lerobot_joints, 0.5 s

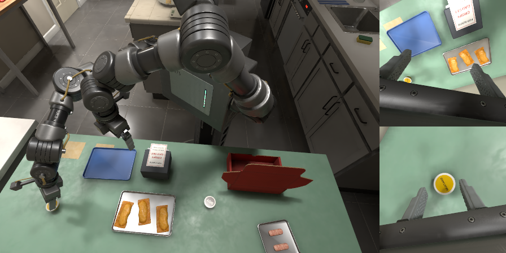R joints 98 8 -125 54 -52 3 -30, 769 -196 65, 45 -6 -89, -14 -99 0, 59. L joints 148 -13 -131 93 -28 53 -154, 454 -51 298, 0 0 -100, 0 100 0, 110. Torso joints 728. Base. Camera 583 358 866, -46 -36 -81, -63 77 2
{"right_j1.pos": 98.1, "right_j2.pos": 8.4, "right_j3.pos": -124.7, "right_j4.pos": 54.1, "right_j5.pos": -51.9, "right_j6.pos": 2.6, "right_j7.pos": -29.5, "right_grip.pos": 54, "left_j1.pos": 148.0, "left_j2.pos": -13.0, "left_j3.pos": -130.9, "left_j4.pos": 92.9, "left_j5.pos": -27.5, "left_j6.pos": 53.3, "left_j7.pos": -154.2, "left_grip.pos": 100, "t1.pos": 727.9, "forward.pos": 0.0, "left.pos": 0.0, "turn_left.pos": 0.0}

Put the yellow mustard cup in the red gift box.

{"right_j1.pos": 93.8, "right_j2.pos": 7.0, "right_j3.pos": -125.8, "right_j4.pos": 49.3, "right_j5.pos": -49.1, "right_j6.pos": 2.5, "right_j7.pos": -31.1, "right_grip.pos": 54, "left_j1.pos": 148.0, "left_j2.pos": -12.9, "left_j3.pos": -130.9, "left_j4.pos": 92.9, "left_j5.pos": -27.5, "left_j6.pos": 53.3, "left_j7.pos": -154.2, "left_grip.pos": 100, "t1.pos": 727.9, "forward.pos": -0.1, "left.pos": 0.0, "turn_left.pos": 0.0}
